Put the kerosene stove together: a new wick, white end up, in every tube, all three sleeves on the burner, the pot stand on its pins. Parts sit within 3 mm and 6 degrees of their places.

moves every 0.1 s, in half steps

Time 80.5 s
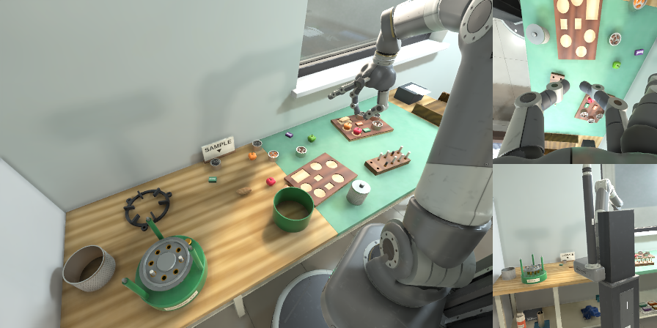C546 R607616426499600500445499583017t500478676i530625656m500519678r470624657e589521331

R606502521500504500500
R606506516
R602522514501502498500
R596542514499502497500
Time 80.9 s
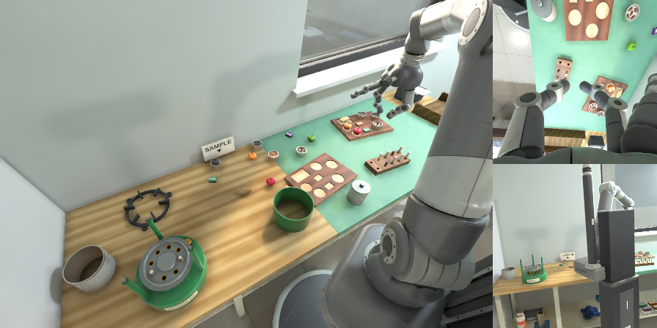C546 R630620429499600500446500584017t500478676i530625656m500519678r470624657e596525338

R580564510
R564582507501502498500
R547592503
R534600503
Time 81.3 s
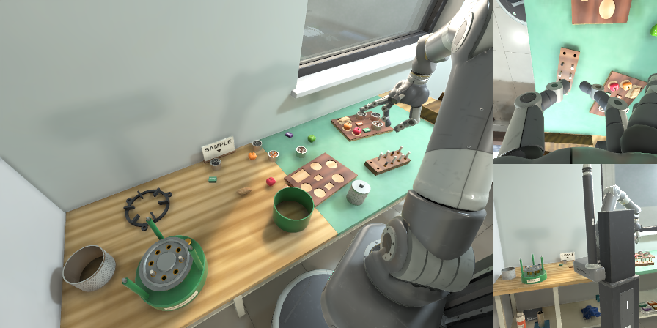C546 R643638431500600499447500585017t500478676i530625656m500519678r470624657e602531348

R523606502
R515606501
R507598499
R503586499
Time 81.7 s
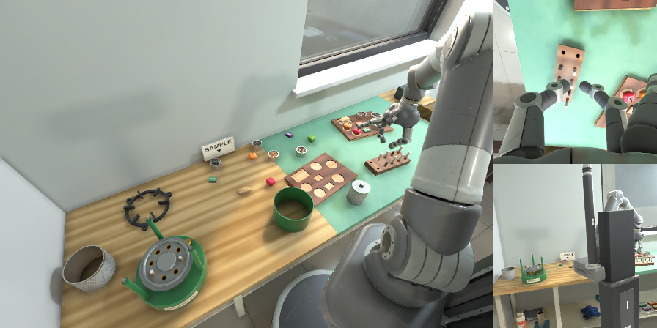C546 R646661431500600499447501585017t500478676i530625656m500519678r470624657e607539356

R500562500
R500536500
R498514499
R498504499
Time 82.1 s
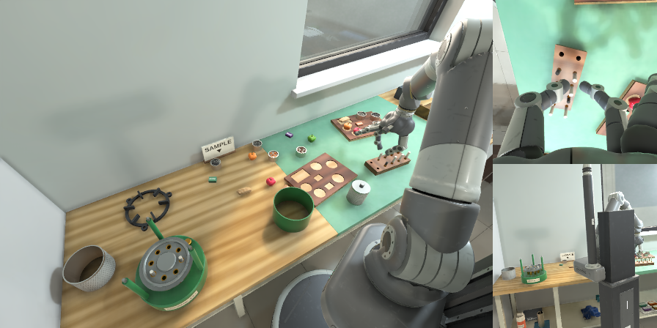C546 R646668431500600500447500585017t500478676i530625656m500519678r470624657e608542359

hold
hold
R498500499
hold
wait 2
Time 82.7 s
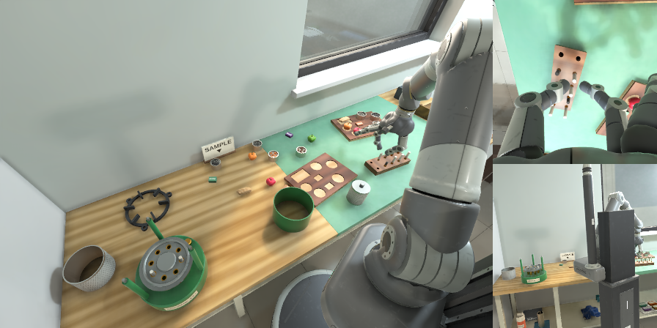C546 R646668431500600500447500585017t500478676i530625656m500519678r470624657e608542359

R499508497
R499518497
R499524497
R501524498
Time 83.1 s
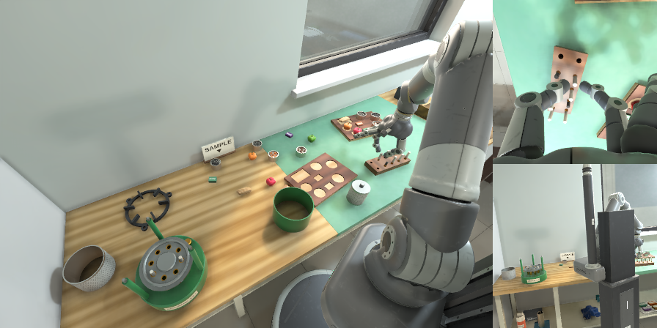C546 R646672430500600500447500585017t500478676i530625656m500519678r470624657e608543361

R500518500
R500510500
hold
hold
hold
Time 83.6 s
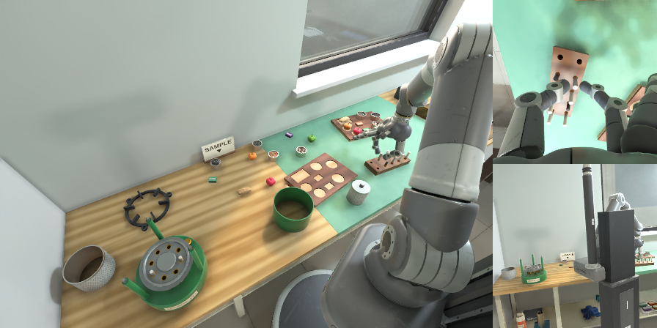C546 R646674430500600500447500585017t500478676i530625656m500519678r470624657e609544362

Rt500506500m500495500
R500500500502500501500
Rt500506500m500495500
R500498500502500501500t500506500m500495500
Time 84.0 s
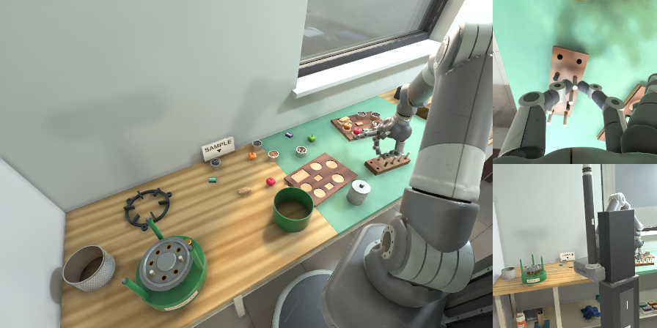C546 R646674431500600501447499585007t500484676i530625656m500515678r470624657e609544361

Rt500501500m500499500
R501498498t500504498i500498502m500493497r500498502
R501488498t500508496i500493506m500486493r500494505
R500474500t500511495i500493506m500482492r500493506
